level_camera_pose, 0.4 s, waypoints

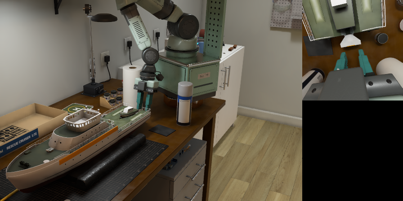R -23 574 1404, -11 97 -19, -87 0 50, 32. Camera 641, 1 36 93, 100 -2 0
R494643601489597481413500550032

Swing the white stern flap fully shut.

R493649599
